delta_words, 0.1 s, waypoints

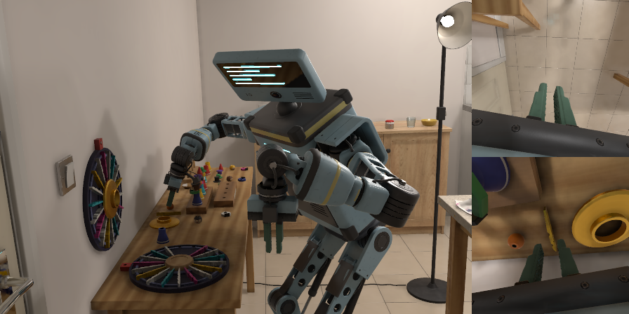R -303 619 1909, -33 94 10, 0 11 -99, 24. L 68 464 1055, 0 100 0, 97 0 -24, 13. Base. Camera 678, -1 23 97, 100 5 0

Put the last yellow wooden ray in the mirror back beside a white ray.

R right 0 tipaway 0 L up 1 ccw 1 tipleft 1 B500500500
